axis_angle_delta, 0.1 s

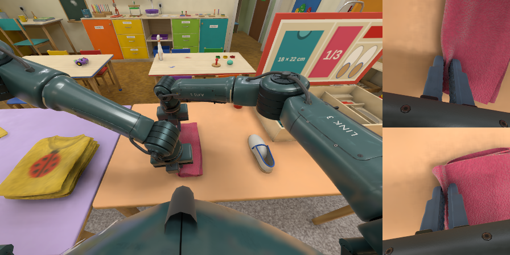R 527 35 23, 13 -9 -99, 1 -100 9, 7. L 355 29 22, 26 -9 -96, 2 -100 9, 9. Base. Head -3 45. Camera 109 -4 445, 71 -4 -71, -5 -100 0

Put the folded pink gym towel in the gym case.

right position: -0.1 -0.2 -0.4; rotation: -0.38 0.88 0.28 0.5; gripper: 0.4
left position: -0.1 -0.2 -0.3; gripper: 0.4
base: 0.0 0.0 0.0
head: 0.1 0.0
